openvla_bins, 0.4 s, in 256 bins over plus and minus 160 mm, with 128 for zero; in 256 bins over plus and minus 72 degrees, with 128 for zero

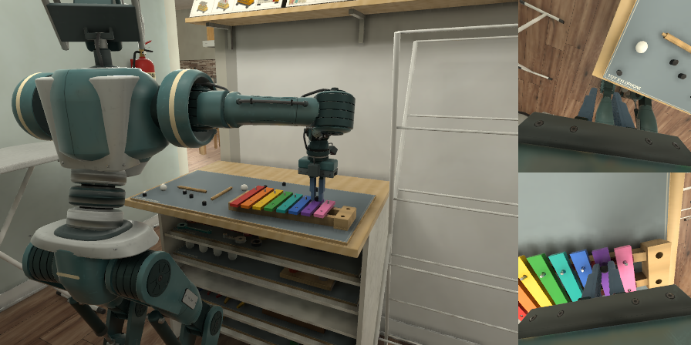R 181 75 1104, 3 96 29, 88 11 -46, 14. L -467 -23 1266, 2 96 29, 95 7 -30, 28. Base. Camera 460, -2 -96 -29

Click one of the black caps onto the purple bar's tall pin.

128 135 130 128 128 128 16 128 128 128 128 128 128 65 128 128 128
